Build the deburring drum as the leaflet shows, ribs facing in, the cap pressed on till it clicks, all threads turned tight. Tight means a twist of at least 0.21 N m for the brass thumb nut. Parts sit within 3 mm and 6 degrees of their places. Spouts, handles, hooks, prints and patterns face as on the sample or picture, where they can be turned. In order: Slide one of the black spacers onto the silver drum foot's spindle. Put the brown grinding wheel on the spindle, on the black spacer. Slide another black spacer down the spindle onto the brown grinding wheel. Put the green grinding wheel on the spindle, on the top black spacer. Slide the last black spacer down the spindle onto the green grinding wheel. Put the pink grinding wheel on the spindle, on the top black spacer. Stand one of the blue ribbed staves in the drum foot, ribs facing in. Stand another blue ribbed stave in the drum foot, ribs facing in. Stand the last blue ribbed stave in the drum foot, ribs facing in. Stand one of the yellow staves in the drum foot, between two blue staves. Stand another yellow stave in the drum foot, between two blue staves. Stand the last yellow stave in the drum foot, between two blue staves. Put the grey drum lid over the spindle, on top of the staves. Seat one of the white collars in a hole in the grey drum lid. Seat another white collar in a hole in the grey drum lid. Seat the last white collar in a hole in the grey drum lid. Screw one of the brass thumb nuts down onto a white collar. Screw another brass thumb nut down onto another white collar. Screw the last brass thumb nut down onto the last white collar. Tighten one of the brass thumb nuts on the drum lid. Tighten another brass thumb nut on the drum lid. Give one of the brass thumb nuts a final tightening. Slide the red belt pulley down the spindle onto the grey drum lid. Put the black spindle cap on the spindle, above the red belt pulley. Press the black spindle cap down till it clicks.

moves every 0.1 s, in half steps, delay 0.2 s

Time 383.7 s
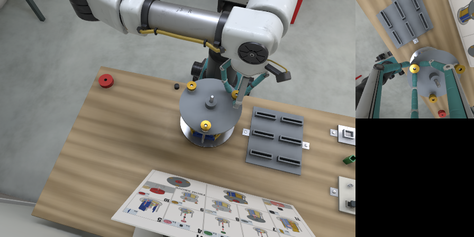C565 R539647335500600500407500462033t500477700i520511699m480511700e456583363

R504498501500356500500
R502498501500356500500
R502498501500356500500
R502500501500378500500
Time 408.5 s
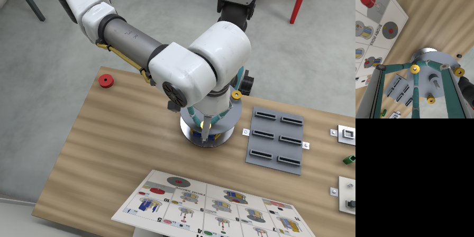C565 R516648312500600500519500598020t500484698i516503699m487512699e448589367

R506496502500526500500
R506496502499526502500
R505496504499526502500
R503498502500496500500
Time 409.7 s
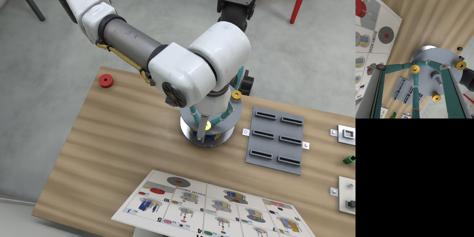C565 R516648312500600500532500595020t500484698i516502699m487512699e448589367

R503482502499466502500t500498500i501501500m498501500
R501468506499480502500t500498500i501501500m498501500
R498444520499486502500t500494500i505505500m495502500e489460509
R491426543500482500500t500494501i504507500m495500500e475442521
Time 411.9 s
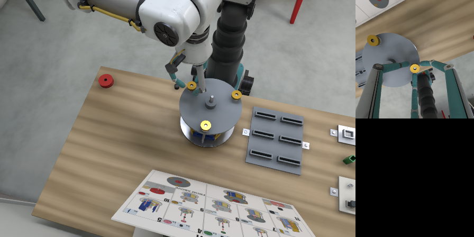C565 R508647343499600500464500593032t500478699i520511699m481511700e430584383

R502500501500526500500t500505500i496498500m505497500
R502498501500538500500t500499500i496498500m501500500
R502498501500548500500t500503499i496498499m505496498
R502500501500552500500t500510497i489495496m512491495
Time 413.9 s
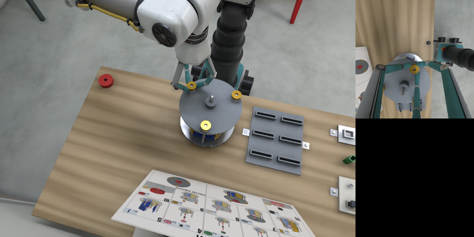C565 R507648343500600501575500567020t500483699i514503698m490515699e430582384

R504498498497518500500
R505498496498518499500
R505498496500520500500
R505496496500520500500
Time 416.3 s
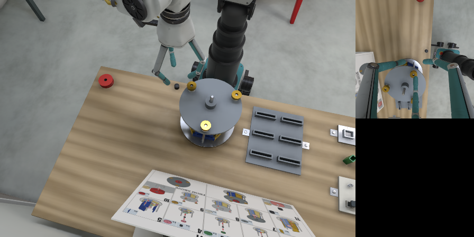C565 R495638348499600500571500570062t500461700i532518700m469520699e424579393

R355578558500516500500
R356582556500516500500i500501500
R356580556500516500500
R354582555499516502500
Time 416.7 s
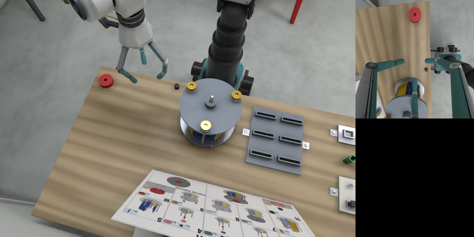C565 R471650357500600500577500563068t500460700i535520700m465521699e411585417

R356580556499516502500
R363578554500514503500
R379572548500512503500
R411556534500508503500
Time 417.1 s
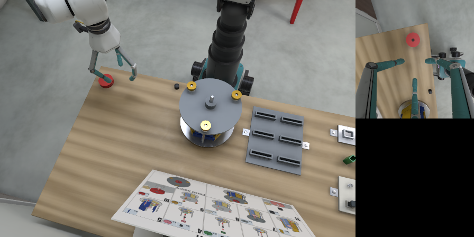C565 R447663366501600500583500556068t500460700i535520700m465521699e406591442

R442538522499506502500
R473518510
hold
hold
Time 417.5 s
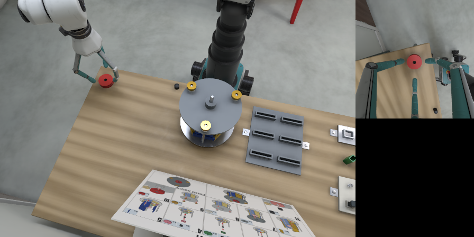C565 R432672371500600500585500552068t500460700i535520700m465521699e406592455

hold
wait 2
R503512500t500505500i496497500m504497500
R503528500
R503540500t500505500i496497500m504497500
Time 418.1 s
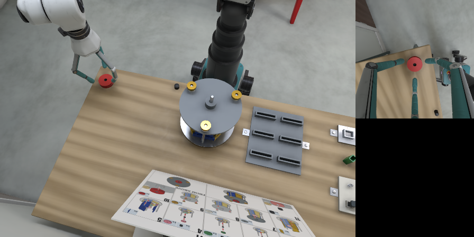C565 R431673371500600500586500552068t500460700i535520700m465521699e406592457

R502542501t500506500i495498500m504498500
R503532502t500506500i495498500m504498500
R503520502t500506500i495498500m504498500
Rt500506500i495497500m504498500
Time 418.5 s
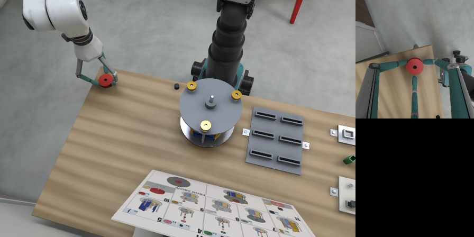C565 R431679371500600500586500552053t500468700i529517700m470517700e406594456

Rt500501500i500499500m504498500
R503500500t500503499i496497499m504497499
Rt500508497i490494497m509494497
Rt500510497i488493497m510494497
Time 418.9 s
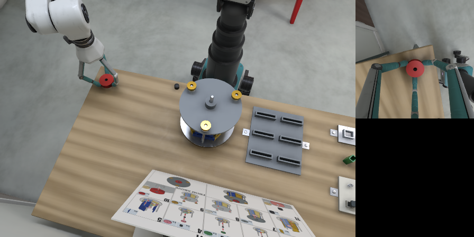C565 R431681371500600500586500552048t500471700i527516700m473516700e406594456

Rt500509498
R502498501
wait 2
R502488501
R504476501
R516452495
R535432486e497484483
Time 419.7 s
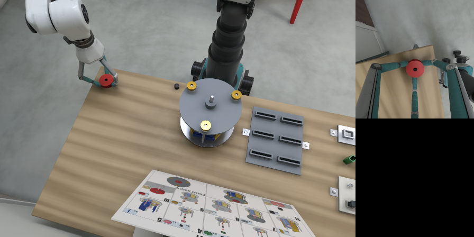C565 R431681371500600500586500552046t500473699i526515699m474515699e406594456

R571416470
R602408455
R628406442
R643406435
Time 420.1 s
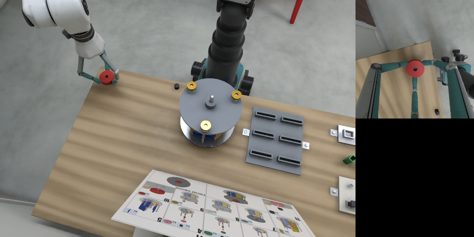C565 R435673369500600499586501552046t500473699i526515699m474515699e406592453

R650406433e518472355
R652406432
R651406434
R651406434
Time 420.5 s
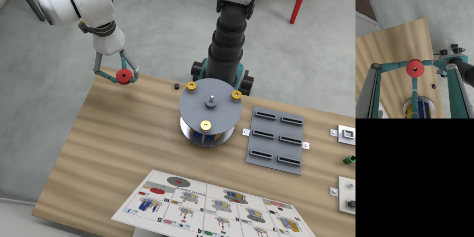C565 R456658359500600499586501552046t500473699i526515699m474515699e407590432

R651406434i488494497m510494498
R652406432e581446354
R652412432
R652424432
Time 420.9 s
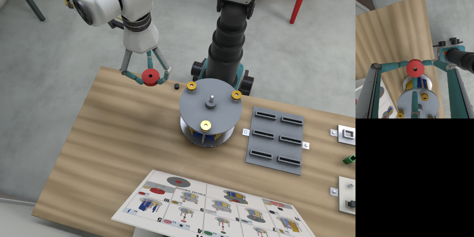C565 R480643348499600500586501552046t500473699i525515699m474515699e416583406

R648460435
R641496439
R614524452t500507499i489493497m512493497
R582534465
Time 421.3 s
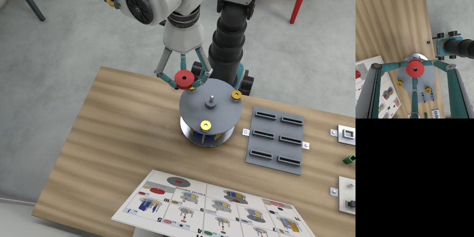C565 R505631337499600500586501552046t500473699i525516699m473516699e432574383

R546526481
hold
hold
R504500501
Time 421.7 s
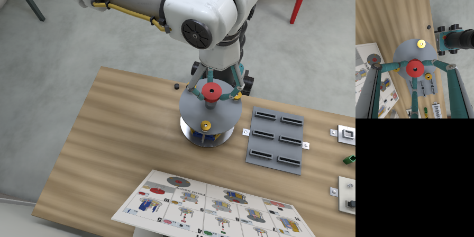C565 R520635330499600500586501552046t500473699i525516699m473515699e444575372

hold
hold
hold
hold
R500500503
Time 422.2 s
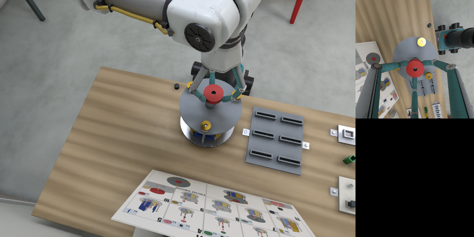C565 R521636329500600500586500552046t500472699i525515699m473515699e444576372

R500502503t500508498m511495497
R500506503
R500508503
R503510502
R503512502
R503512502
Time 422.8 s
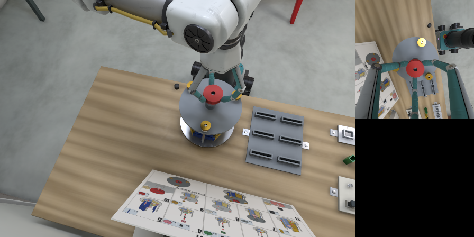C565 R521637330500600500586500552046t500473699i525516699m474516699e444576372

R503512502
R502512501
R502514501
R502514501
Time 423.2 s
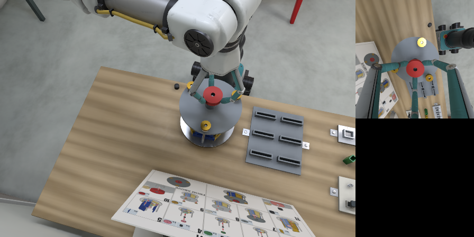C565 R521639330500600500586500552046t500473699i525516699m474516699e444577372

R502514501
R502514501
R504514501
R504514501
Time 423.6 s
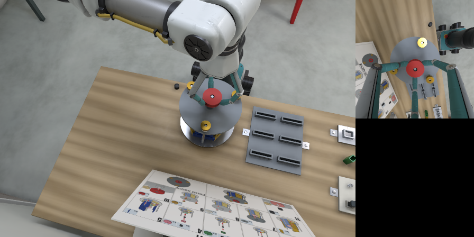C565 R520641330500600500586500552046t500473699i525516699m474516699e443579372

R504512501
hold
hold
hold
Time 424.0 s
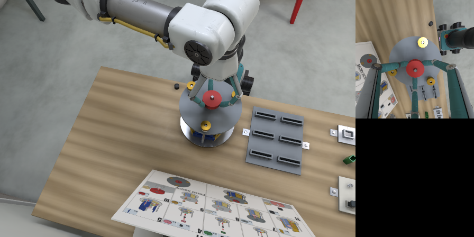C565 R521644330500600500586500552046t500473699i525516699m474516699e443580372

Rt500505499i492495498m508495498
R502498501t500501500i498499500m502499500
R502494501t500499500i501500500m499500500
R502488501t500499500i501501500m499501500
R502476501t500498500i501501500m499501500
R501462506t500498500i502501500m498501500
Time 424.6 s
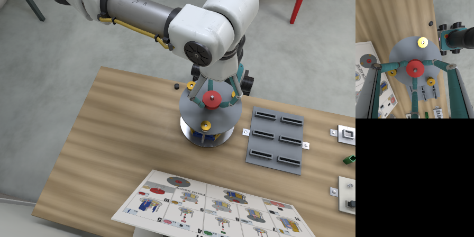C565 R521644330500600500586500552049t500471699i527516700m472516699e443580372

R490450520t500494500i504502500m496502500
R476446540t500494500m497501500
R453460572
R434484598i501500500
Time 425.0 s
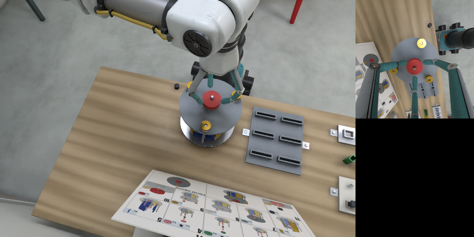C565 R520639331500600499586500552057t500466699i530518700m469518699e443578372

R418524616e403520597
R415558621e403536607
R421590616e408552611
R431612603e425560604
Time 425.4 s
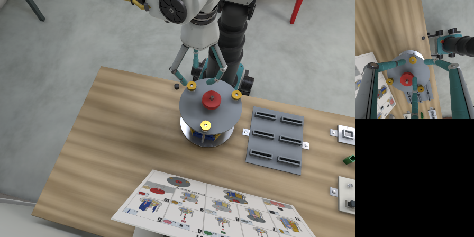C565 R509637346500600499586501552059t500464699i531518700m469518699e432577382

R448626579
R466624554
R483602530
R495574514
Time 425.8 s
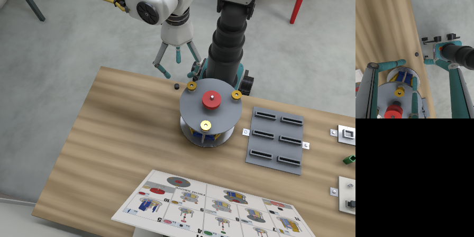C565 R497655362500600499586501552059t500464699i531518700m469518699e419585399

R501540506
hold
hold
hold
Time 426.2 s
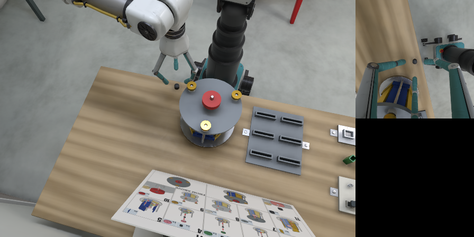C565 R496667364500600500586500552059t500464699i531518700m469518699e417593403

hold
R502504501t500505500i496497500m504498500
R502510501
R502522501t500505500i496497500m504498500
R502528501t500505500i495498500m504497500
R502534501t500505500i495498500m504497500
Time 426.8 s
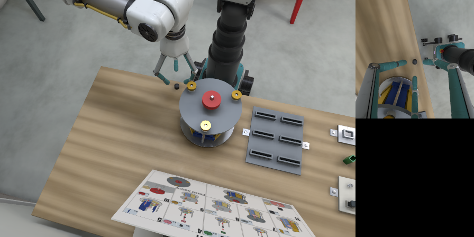C565 R496668364500600500586500552052t500468699i528516700m472517699e417594403

R502536501t500505500i495497500m504498500
R502536501t500505500i496497500m504498500
R503534500t500505500i496497500m504498500
R503530500t500505500i496497500m504498500
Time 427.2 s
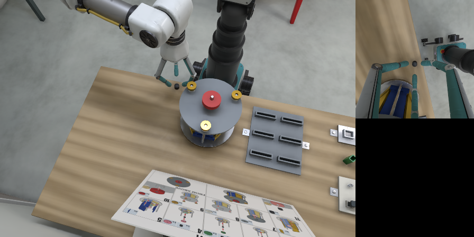C565 R496674364500600500586500552040t500474699i522513700m476513699e417597403

R503524500t500505500i496498500m504498500
R502516501t500505500i495498500m504498500
R502510501t500505500i496498500m504498500
R502506501t500505500i496497500m504498500
